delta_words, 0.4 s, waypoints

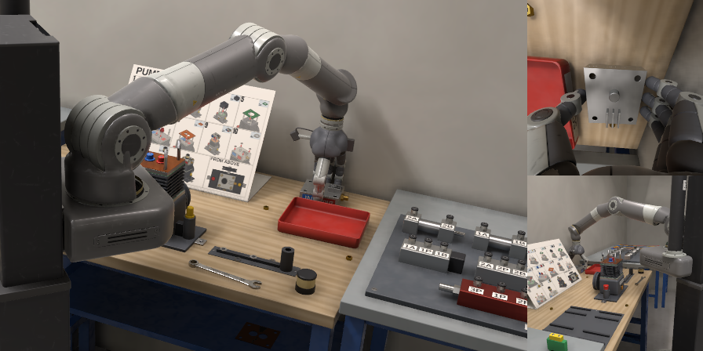R 229 785 1805, 0 100 0, 27 0 96, 96, tips 0 -60 176, 30 59 178, 0 59 178, -30 60 178. Base. Camera 1596, 4 39 92, 100 -9 0

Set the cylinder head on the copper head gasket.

R close 11t500504500i500492500m500492500r500493500 B500500500
